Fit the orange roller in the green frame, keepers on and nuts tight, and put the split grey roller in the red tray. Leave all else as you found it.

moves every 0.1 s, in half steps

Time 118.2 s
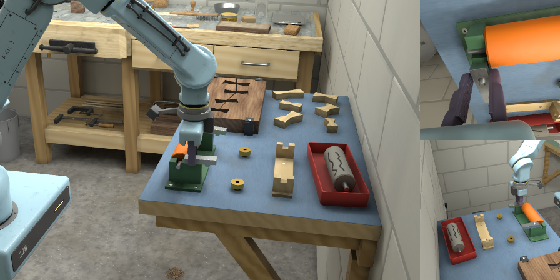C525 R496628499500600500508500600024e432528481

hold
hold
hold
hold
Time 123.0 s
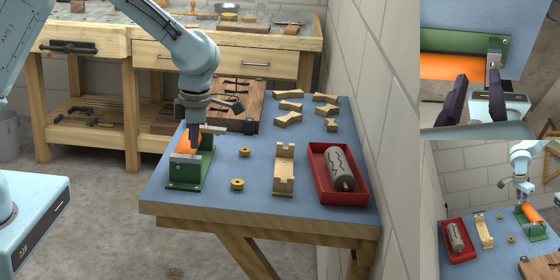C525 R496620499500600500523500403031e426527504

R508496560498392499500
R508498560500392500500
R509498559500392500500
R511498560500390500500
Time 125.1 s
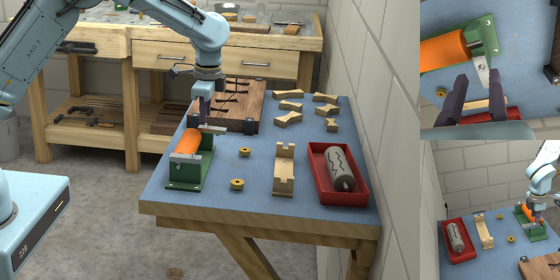C525 R503620542500600500522500597031e439535506

R504532501501502498500
R503534499
R503528499500500500500
R501516498500500500493
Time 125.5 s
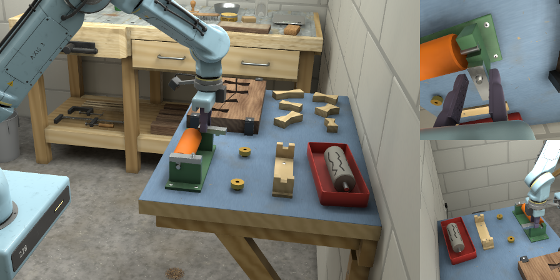C525 R504627542500600500523500597031e441537506

R498506496e505502492
R497502493
R499500494
hold
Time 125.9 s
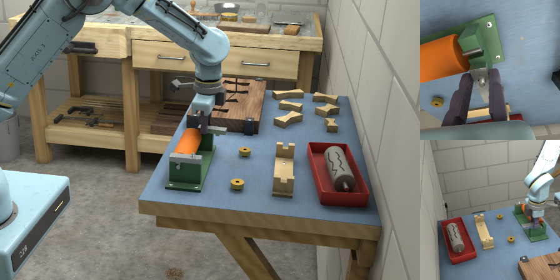C525 R503628541501600500523500597024e441537505

hold
R501500498500500500476
hold
R500500500
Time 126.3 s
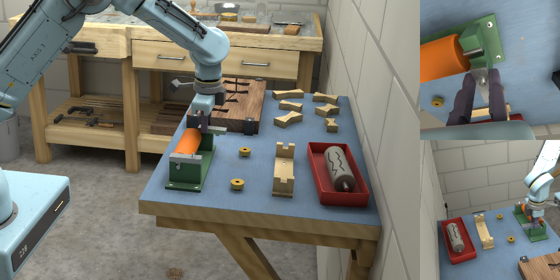C525 R503628541501600500523500597020e441537505

hold
hold
hold
R500494500
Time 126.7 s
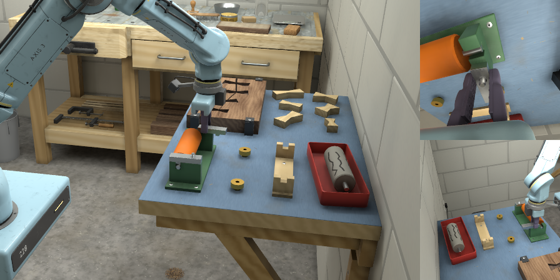C525 R503628541501600500523500597019e441537505

R500488500
R500486500500496500500
R500488500500486500500
R497492501500456500500
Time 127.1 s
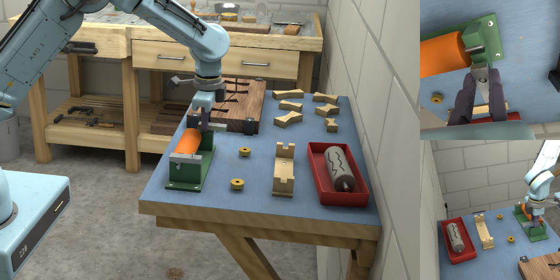C525 R503626541500600500518500598019e441536504

R494496498500426500500
R492500497500406500500
R492500497501396498500
R493500496501392498500
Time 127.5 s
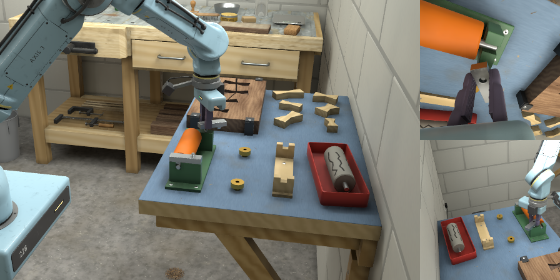C525 R502625541500600500463500593019e442536499

R493500493499390497500
R494500494499392497500
R496498492500392500500
R498500492500394500500
